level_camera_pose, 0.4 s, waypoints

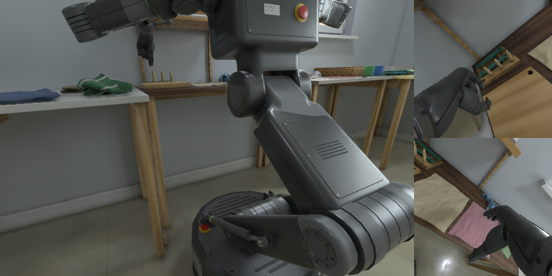R 245 -135 1113, 0 100 0, -42 0 91, 96, tips 15 -12 123, 21 106 124, 4 106 125, -13 107 122, -28 104 102. L -278 -52 1040, 1 100 -1, 41 -1 -91, 20, tips 15 -23 124, 15 -72 125, 6 -43 74, -10 -40 66, -21 -39 60. Base. Camera 848, -1 32 95, 100 3 0
R561466528500600500458500591096t500500500i500500500m500500500r500500500l500500500 L431487510501600499541499409020t500500500i500500500m500500500r500500500l500500500 B500500500

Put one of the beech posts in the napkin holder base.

L425489534500600500541500409018i500502500m500500501
